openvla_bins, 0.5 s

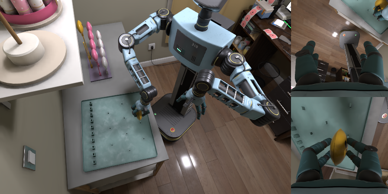R -42 100 1128, -28 55 79, 94 -2 35, 32, tips 19 -24 130, 19 24 131, -19 25 131, -19 -25 130. L 226 47 889, -3 51 86, -70 -63 35, 112, tips 19 66 131, 19 -66 131, -19 -66 131, -19 66 131. Base. Camera 1157, 3 -52 -86

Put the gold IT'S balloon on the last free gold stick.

66 58 119 129 126 125 39 128 128 128 128 128 128 128 128 128 128 128 128 128 128 128 128 128 128 255 128 128 128 128 128 128 128 128 128 128 128 128 128 128 128
